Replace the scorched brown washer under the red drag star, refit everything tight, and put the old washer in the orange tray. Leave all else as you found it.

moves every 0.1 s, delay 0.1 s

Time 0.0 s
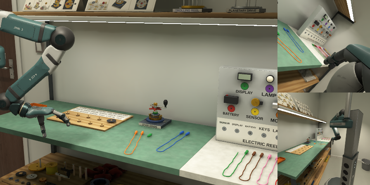C513 R410622608547588505588453499096t515488623i521606624m504606625e423526604

hold
B500500498
B500500493
B500500486
B500500479
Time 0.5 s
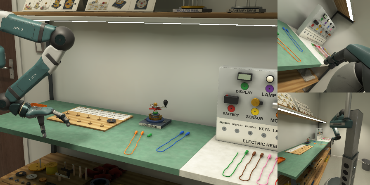C513 R410622607547588505588453498096t515488623i521606624m504606625e423526604

B500500472
B500500465
B500500459
R500500499 B500500453
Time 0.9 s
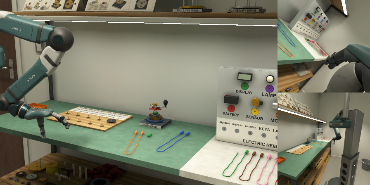C513 R411622599547588500588453490096t515488623i521606624m504606625e423526596

B500500447
B500500442
B501500438
B501500434
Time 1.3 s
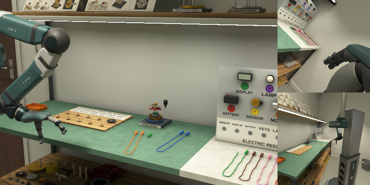C513 R411622585547588492585453476096t515488623i521606624m504606625e422526580

B500500429
B500500426
B500500423
B500500420
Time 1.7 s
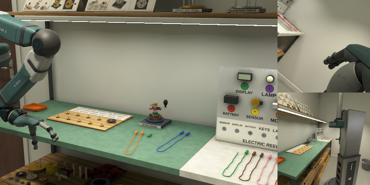C513 R408622567544588482577453458096t515488623i521606624m504606625e418526560

B500500419
B501500418
B501500417
B500500416
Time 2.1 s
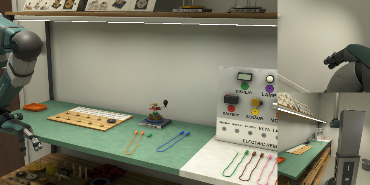C513 R399622548538588472564453440096t515488623i521606624m504606625e407526539

B500500416
B500500418
B500500419
B500500422
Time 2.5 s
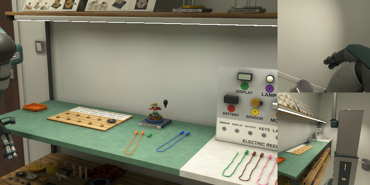C513 R385622531530588463547453425096t515488623i521606624m504606625e391526520

B500500425
B500500428
B501500432
B501500437
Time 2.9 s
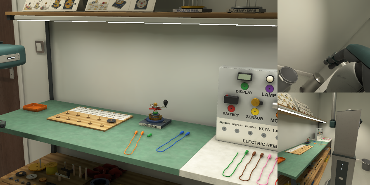C513 R370622520521588457529453417096t515488623i521606624m504606625e373526508

B500500442
B500500448
B500500453
B500500458
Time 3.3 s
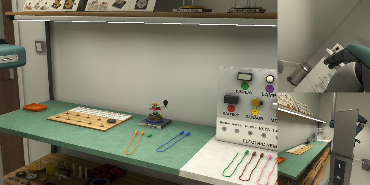C513 R357622513513588455514453413096t515488623i521606624m504606625e357526501

B500500464
B500500471
B500500478
B500500485
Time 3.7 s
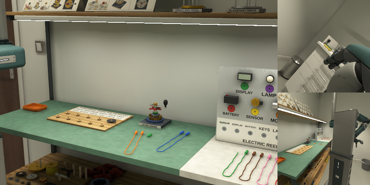C513 R349622511508588453505453412096t515488623i521606624m504606625e347526498

R501500500 B500500492
B501500499
B504500507
B508500516
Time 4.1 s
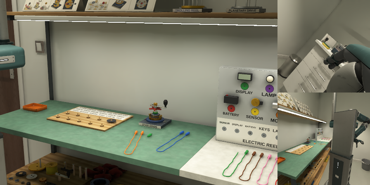C513 R348622510508588453504453412096t515488623i521606624m504606625e344526497

B512500525
B516501533
B520501541
B523501546
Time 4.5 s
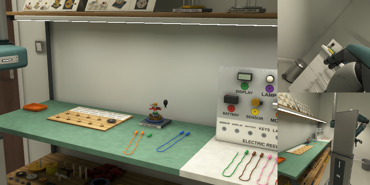C513 R358622507512588454511453413096t515488623i521606624m504606625e354526495

R501500500 B527501552
B530502560
B533502566
B535502569
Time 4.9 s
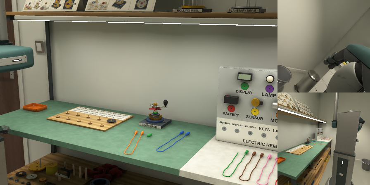C513 R381623505520588457526453416096t515488623i521606624m504606625e377526492

B537503573
B538503577
B540503579
B540503579
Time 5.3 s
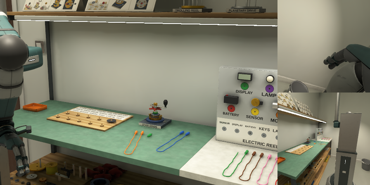C513 R411622507529588462545453424096t515488623i521606624m504606625e410526494

B540503580
B540503580
B540503580
B539503578
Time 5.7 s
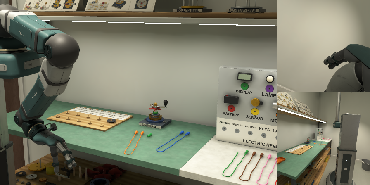C513 R441622517537588471562453437096t515488623i521606624m504606625e444526504

B537503574
B536503570
B533503564
B530502558
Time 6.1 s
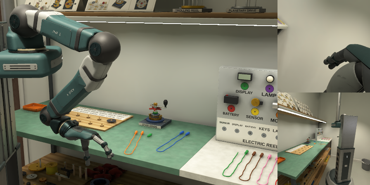C513 R467622533543588480575453453096t515488623i521606624m504606625e473526521

B527502552
B524502547
B520502541
B516501532
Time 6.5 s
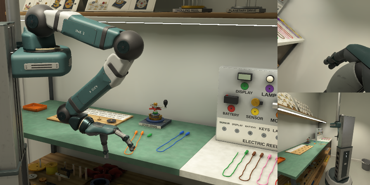C513 R482623548545588487581453465096t515488623i521606624m504606625e491526538

B513501524
B509501518
R500500499 B504501510
hold
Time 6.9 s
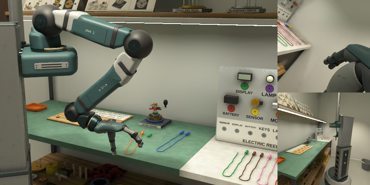C513 R488623554546588490583453471096t515488623i521606624m504606625e498526546

hold
hold
R500500501
hold
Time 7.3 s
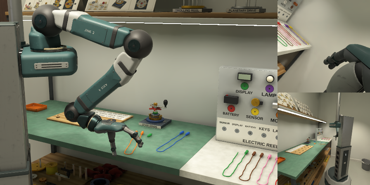C513 R488622554546588490583453471096t515488623i521606624m504606625e499526547

hold
hold
Rm500498500
Ri498500500m500481499
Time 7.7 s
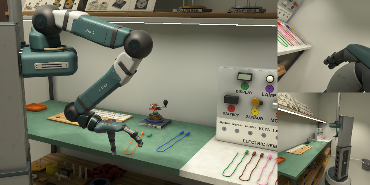C513 R488622555546588490583453471096t515488623i521606624m504606625e499526547

Ri496500500m500456485
Ri495500500m501445462
Rm502458456
Ri498500500m502482468
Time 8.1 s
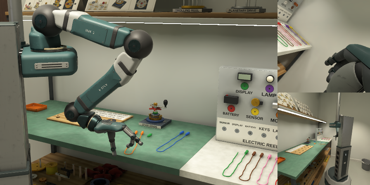C513 R488622555546588490583453471076t515488623i517605624m505553600e499526547

hold
Rm500499494
Rt500501500i499499500m500500496
R504500503500498501500t500511501i499489501
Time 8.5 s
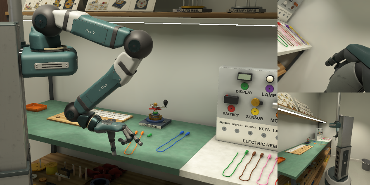C513 R488622555546588490583453471072t515488623i516605624m506544577e499526547

R509499510501495502500t500514501m500500498
R516498518502492504500t500515501i500486501
R523497526503489505500t500513500i500487500
R527497532503487506500t500513500i500487500
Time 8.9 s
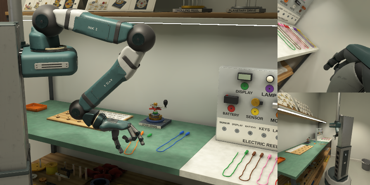C513 R493622560543590496588457478049t515503624i515591625m506544574e501521552

R526496536502487507500t500513500i500489500
R524496539502487507500t500507500i500493500
R522496542502487508500t500511499i501488499m500500499
R518495544502487508500t500502500i500495500m501500500
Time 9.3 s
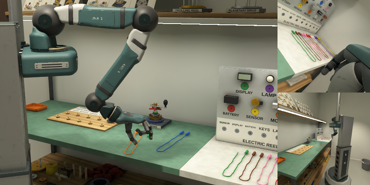C513 R504621577533594506594467495030t515516624i515578625m506544574e504506570

R515495547501487507500t500502500m500500501
R512495549500487507500t501507499i501492499m500500499
R510495550500487508500t502523495i503476494m500500497
R507494551500488508500t500506499i500494499m500500499
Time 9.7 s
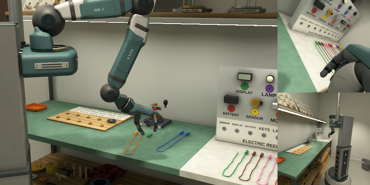C513 R510619597520597512597478513018t516523624i516568625m506544574e501493588

R503494553500487507500t499493502i499510502m500500502
R499494555499487507500m500500502
R495493555499487507500t499492501
R492492556498487507500t500497500
